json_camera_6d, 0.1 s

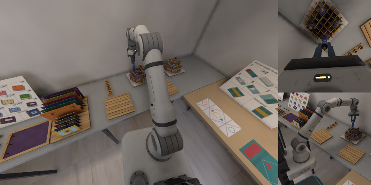R -54 -281 837, -1 61 80, -30 76 -58, 19. Camera 1482, 0 -61 -79
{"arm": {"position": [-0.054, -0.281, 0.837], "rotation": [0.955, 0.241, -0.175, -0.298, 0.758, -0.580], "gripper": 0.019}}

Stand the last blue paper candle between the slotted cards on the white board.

{"arm": {"position": [-0.054, -0.272, 0.849], "rotation": [0.955, 0.241, -0.175, -0.298, 0.758, -0.580], "gripper": 0.000}}
